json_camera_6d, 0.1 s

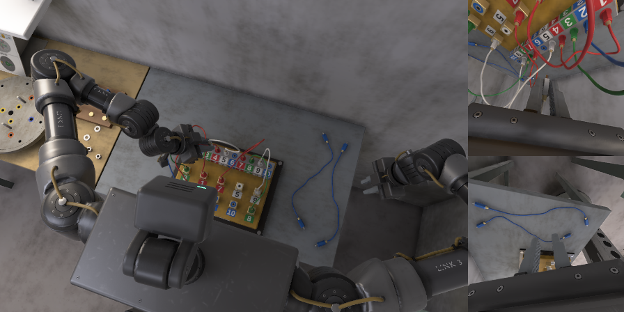R 410 94 1044, -26 32 91, 12 95 -30, 21. L -81 -34 1082, 61 2 79, -35 -89 29, 13. Base. Camera 1238, -4 -30 -95
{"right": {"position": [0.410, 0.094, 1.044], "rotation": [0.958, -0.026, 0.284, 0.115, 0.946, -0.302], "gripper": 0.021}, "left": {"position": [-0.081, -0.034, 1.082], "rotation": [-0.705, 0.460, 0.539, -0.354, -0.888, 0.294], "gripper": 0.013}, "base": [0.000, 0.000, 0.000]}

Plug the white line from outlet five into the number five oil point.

{"right": {"position": [0.410, 0.094, 1.044], "rotation": [0.958, -0.026, 0.285, 0.115, 0.946, -0.302], "gripper": 0.021}, "left": {"position": [-0.057, 0.013, 1.098], "rotation": [-0.663, 0.538, 0.520, -0.459, -0.842, 0.285], "gripper": 0.000}, "base": [0.000, 0.000, 0.000]}
